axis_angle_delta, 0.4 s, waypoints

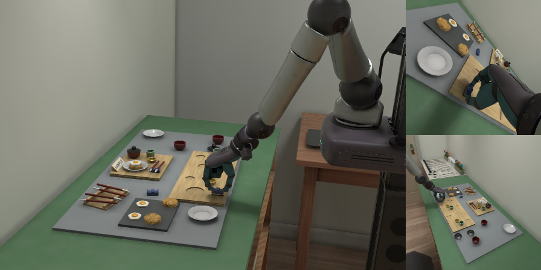R 439 167 49, 1 -14 -99, 100 4 0, 19, tips 15 23 124, 15 69 125, 6 45 65, -10 42 58, -22 41 53. Base. Camera 211 1467 689, 20 -92 -34, -98 -22 3

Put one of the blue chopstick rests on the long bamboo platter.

position: -0.1 -0.1 -0.2; gripper: 0.4; thumb: 0.0 0.7 -0.2; index: 0.1 -0.7 -0.1; middle: 0.0 0.0 0.0; ring: 0.0 0.0 0.0; little: 0.1 -0.1 0.1
base: 0.0 0.0 0.0
